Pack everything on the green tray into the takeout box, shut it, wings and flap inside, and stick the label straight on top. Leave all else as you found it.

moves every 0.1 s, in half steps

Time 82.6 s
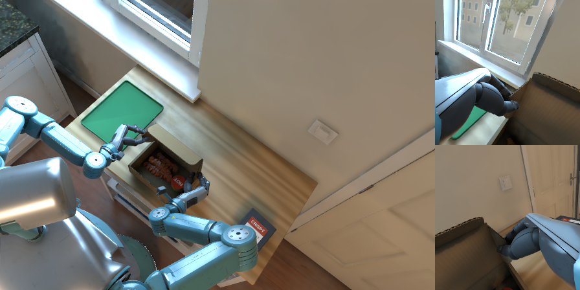C564 R523785351501549587600492503007t520535625i519558627m504558625e547728283 L474786389584550523523508403007t519468625i519445627m504446625e379752384

R529484483493468500500t498490500i500510497m500509500 L475482522498534506500t498509500i500485499m500488500
R523476477494470501500t497486500i501518496m500513500 L470476515497530505500t498513499i502478496m500484500
R517470468496474502500t497483500i502517498m500514500 L464470509498526503500t497516499i502481497m500483500
R514466463497478500500t497483500i502516500m500516500 L465464505499522502500t498516500i502484499m500484500
R512476472500478493500t498490500 L482458512507514493500t499510500i501492501m500488500
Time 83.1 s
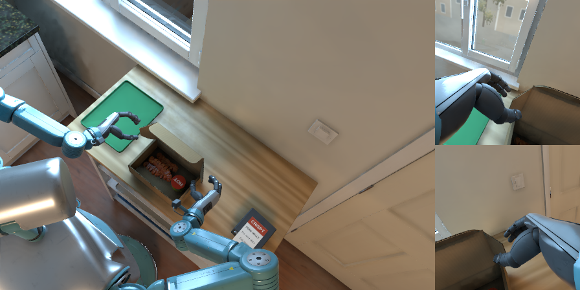C564 R527778344480553583596493528049t516514625i521580626m504577626e556713266 L466778392585552503499507400051t516487624i521420625m504423625e361737387

R515490486503474485500 L506450526514508480500t499503500
R521498498505472482500i500501500e507494456 L522444535519506472500
R526500501505472479500e508500447 L527436538522506469500
R525500503503470478500e504502452 L528434534522508469500
R524498504503470478500e502498462 L527432531522512469500
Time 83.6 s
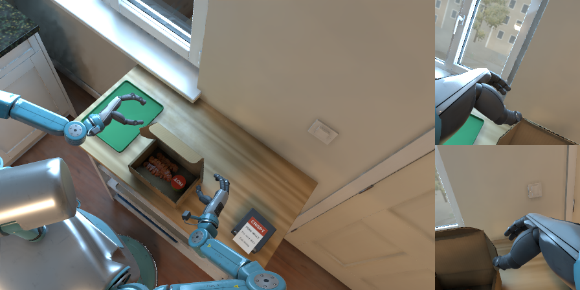C564 R532778343469555578582475551054t515512625i521582626m504581625e558711253 L472761400596528503496526404055t515488624i521418625m504418625e358735387

R524498507503470478500e501496471 L526432526521516470500
R525498510500470478500e501496471 L526432523521518470500
R522498513498470479500e501500471 L523434519521520473500
R521498515498470479500e499508480 L522438513522522476500
R517498517496470478500e499510487 L523440509522524476500
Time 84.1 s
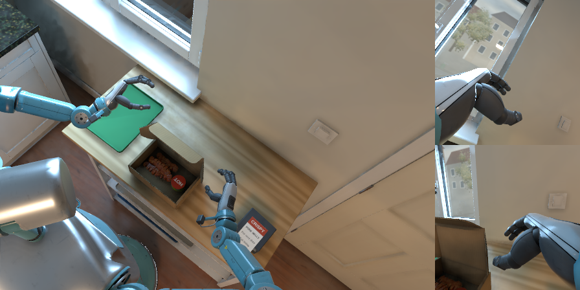C564 R538778346460563567558461571054t515512625i521582626m504581625e558711246 L479742405599505488487546412055t515488624i521418625m504418625e360735388

R515496520495470479500e500508490 L522444503520524478500
R511496522495470479500e500506500 L520452499520526482500
R507496525492470480500e500502517 L519456497522530486500
R502498528491470481500e500490534 L519462494522532489500
R501498530491470481500e499474550 L517468493521532490500
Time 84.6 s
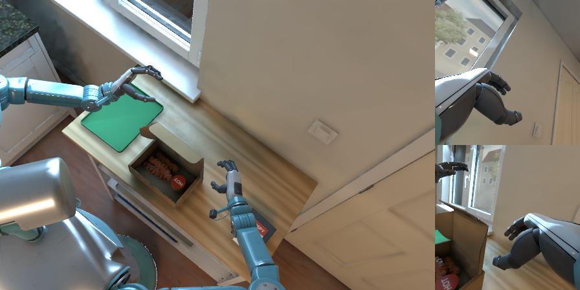C564 R540778352456574551528458586054t515512625i521582626m504581625e558711249 L484730403593496463474565428055t515488624i521418625m504418625e367732391

R495498531489468480500e495460563 L515476489521532495500
R491498530488468482500e489450575 L514482488521532498500
R485498529487468484500e484452579 L514488488523532502500
R482498529489468485500e479460576 L514494488524532504500
R481498528488468486500e477472567 L512502489523532506500
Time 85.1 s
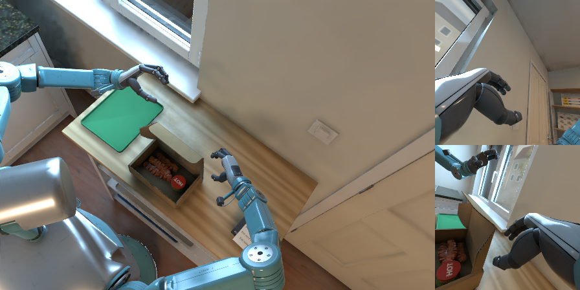C564 R537778359457585529495465594054t515512625i521582626m504581625e555700268 L487727399578507437456577454055t515488624i521418625m504418625e377725395

R477498526486468485500e478482560 L510508490523530509500
R477502523486468485500e477488554 L509514494522528513500
R475502519486468488500e475494556 L508520496523526516500
R475502514486468488500e473494557 L507526497525524517500
R479504512486468488500e472498551 L506532502526524518500
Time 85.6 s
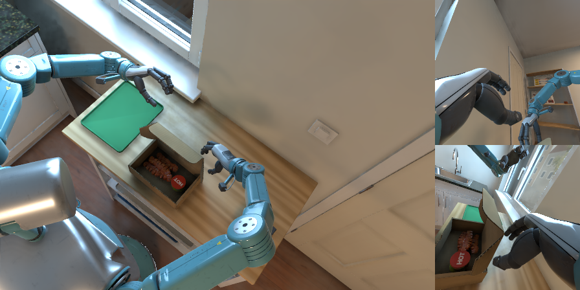C564 R531778363463593506464480591054t515512625i521582626m504581625e548697283 L489733397558531424438577484055t515488624i521418625m504418625e389718397

R484502509491474491500 L505536503527522521500
R488502506495482497500 L504540505527518524500
R493502503498490499500 L504544505526514526500
R496502502 L505548506526512526500
L505554506528510527500
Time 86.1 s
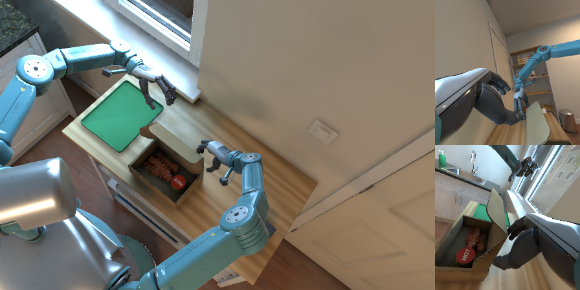C564 R528779364465594498453484587054t515512625i521582626m504581625e544698290 L489746399536559428422562511055t515488624i521418625m504418625e402714396

L507556505528508527500
L506560502531504526500
L506564499531502526500
L501566496529498528500
L497566493528494527500
